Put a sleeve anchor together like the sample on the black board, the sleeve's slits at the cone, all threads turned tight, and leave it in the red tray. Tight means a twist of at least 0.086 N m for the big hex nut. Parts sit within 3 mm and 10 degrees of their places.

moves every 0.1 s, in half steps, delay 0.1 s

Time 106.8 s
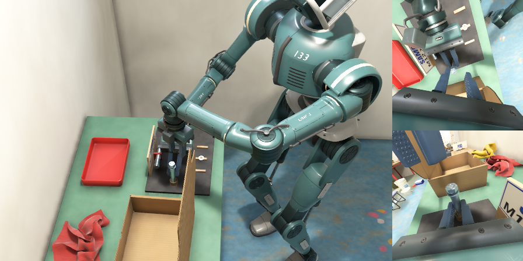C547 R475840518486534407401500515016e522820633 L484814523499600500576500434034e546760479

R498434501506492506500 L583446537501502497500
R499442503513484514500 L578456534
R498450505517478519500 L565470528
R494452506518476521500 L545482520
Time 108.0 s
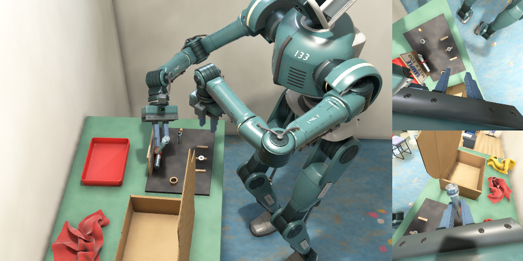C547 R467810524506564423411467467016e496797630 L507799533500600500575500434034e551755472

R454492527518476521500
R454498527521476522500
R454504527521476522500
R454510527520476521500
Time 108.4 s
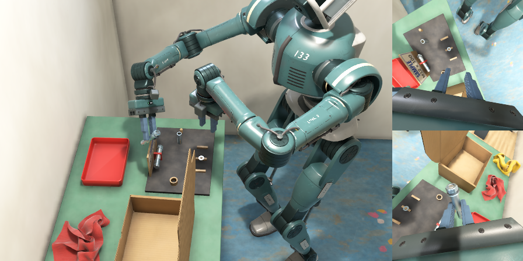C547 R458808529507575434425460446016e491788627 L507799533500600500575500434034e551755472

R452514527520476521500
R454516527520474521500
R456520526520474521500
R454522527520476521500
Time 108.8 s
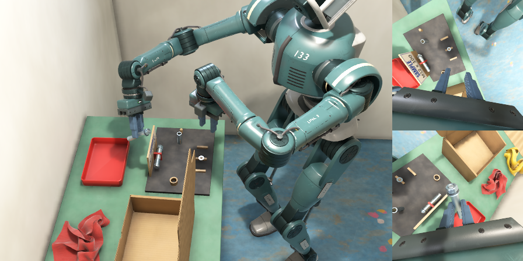C547 R447810535506585448444460428016e487781623 L507799533500600500575500434034e551755472

R454524527521476522500
R456524526521476522500
R458526525520476521500
R457528523520476521500
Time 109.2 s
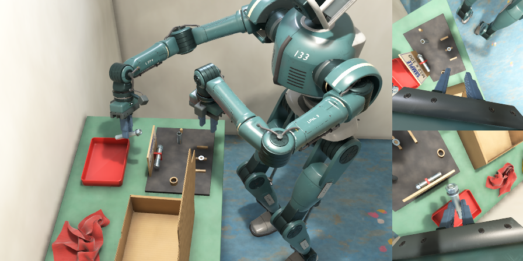C547 R438816541500593462465465413016e486777618 L507799533500600500575500434034e551755472

R457530523518476521500
R457532523518476521500
R459532523521476522500
R461532522521476522500
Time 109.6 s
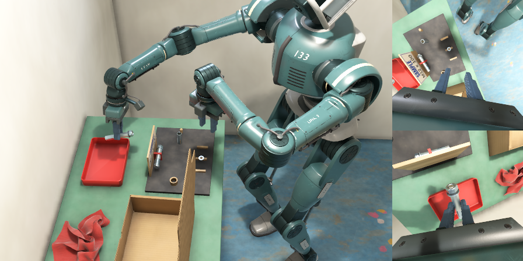C547 R428823546491596475486474404016e486774614 L507799533500600500575500434034e551755472

R463534521520476521500
R462536519520476521500
R466536518520476521500
R471536514517478519500
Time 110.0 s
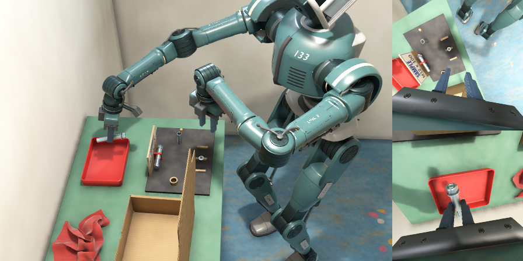C547 R420830550479597487507489401016e486774609 L507799533500600500575500434034e551755472

R479534512513484514500
R486530507
R492520503501498502500
R497508503
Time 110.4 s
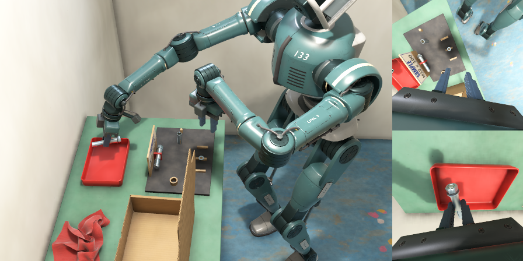C547 R415838553470595494520500402016e487776606 L507799533500600500575500434034e551755472

R500500500
R500498500500500500500
hold
R502504499
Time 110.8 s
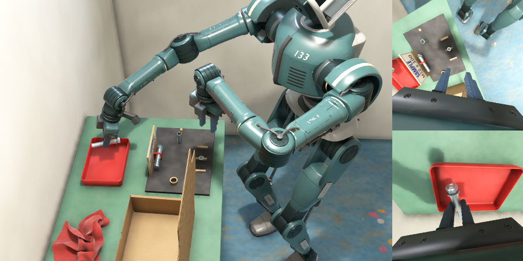C547 R415839553470595494520500402016e488776605 L507799533500600500575500434034e551755472

R502514499
R502530499
R501546497
R501552497
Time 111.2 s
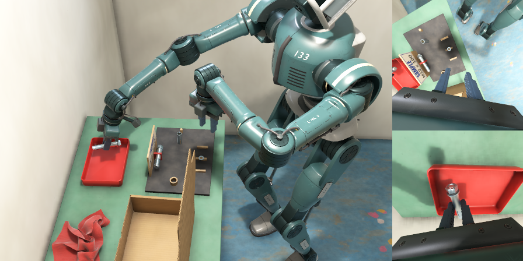C547 R415844553470595493520500402016e488777604 L507799533500600500575500434034e551755472

R502540499
R500528500
R500522500
R502514499
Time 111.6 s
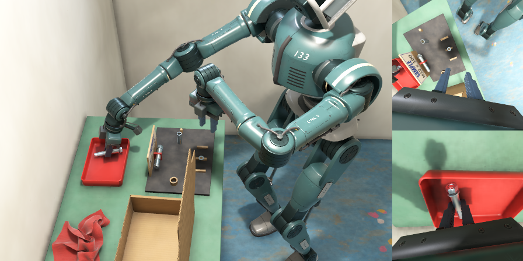C547 R415852553470595494520500402017e491780598 L507799533500600500575500434034e551755472

hold
hold
R500506500500500500518
R500502500
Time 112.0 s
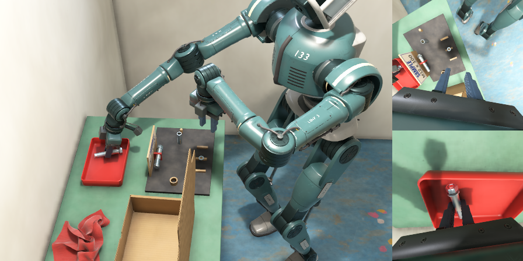C547 R415852553470595494520500402018e491780597 L507799533500600500575500434034e551755472

R500496500
hold
hold
R500498500
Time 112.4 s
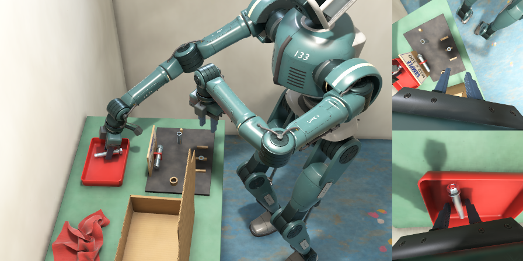C547 R415852553470595494520500402035e491780598 L507799533500600500575500434034e551755472

R500490500
R500478500
R500456500
R501436502
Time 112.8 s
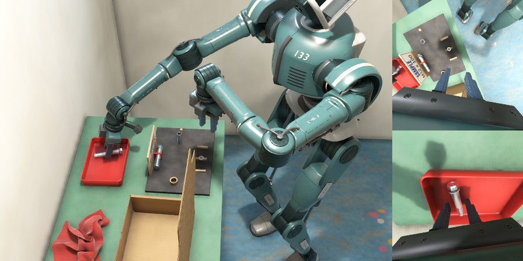C547 R415849553470595494520500402035e490780600 L507799533500600500575500434034e551755472

R510422505e482484553
R523416511e483486565
R539420520e487488579
R552426527
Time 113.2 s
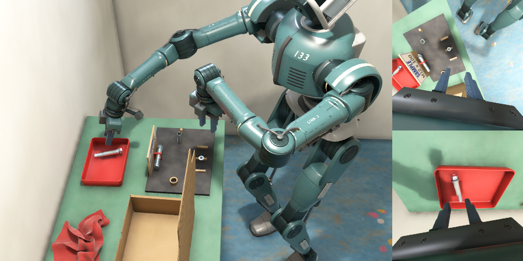C547 R418832554469595493520500402035e486776612 L507799533500600500575500434034e551755471

R553436526
R548448521
R535466515
R520480510
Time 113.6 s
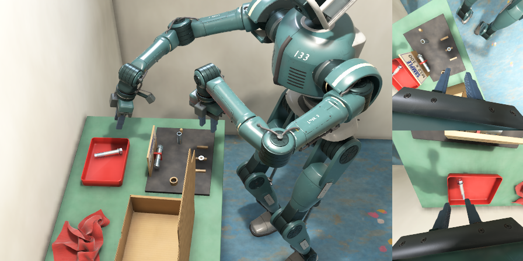C547 R429819560469595493520500402035e485773626 L507799533500600500575500434034e551755472

R508490504
R502496499
hold
hold
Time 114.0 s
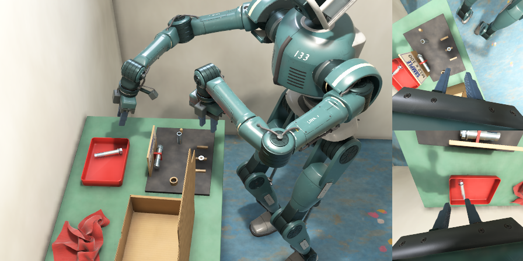C547 R431817560469595493520500402035e485773629 L507799533500600500575500434034e551755472

hold
hold
hold
hold
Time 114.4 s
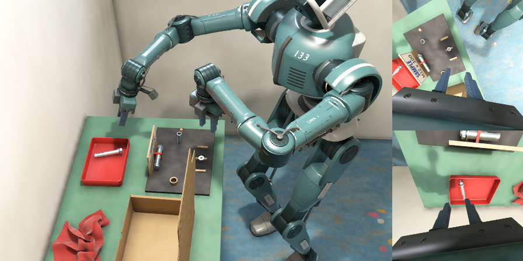C547 R431817560470595493520500402035e485773629 L507799533500600500575500434034e551755472

hold
hold
hold
hold
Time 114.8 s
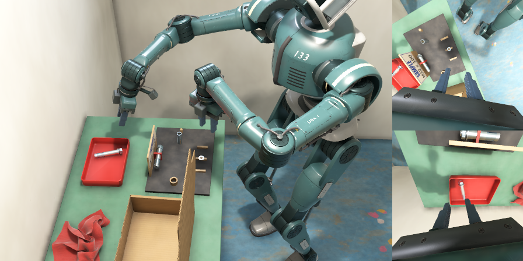C547 R431817560470595493520500402035e485773629 L507799533500600500575500434034e551755472

done
